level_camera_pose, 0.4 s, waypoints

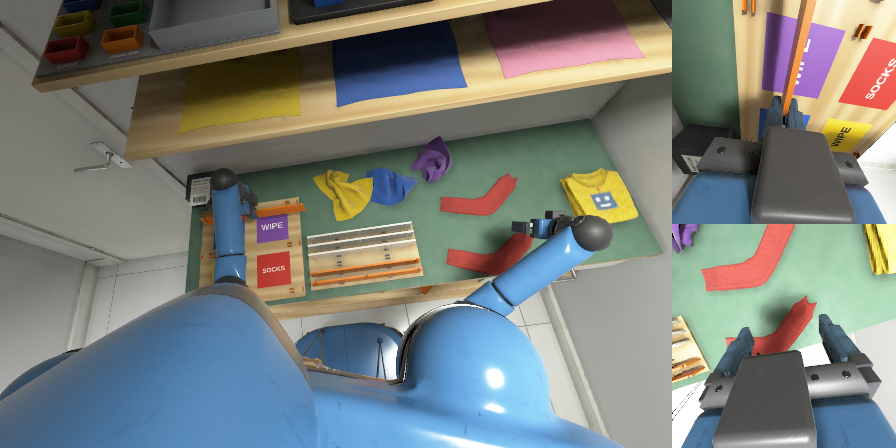R 468 860 323, 3 91 42, 100 0 -7, 94. L -396 947 444, 1 100 -1, 11 -1 -99, 10. Base. Camera 1044, -10 92 38, 99 11 0
R617715331503591542600500493094 L401737361501600499511499401010 B500500500

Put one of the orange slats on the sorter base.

L390739374501600500511500401000
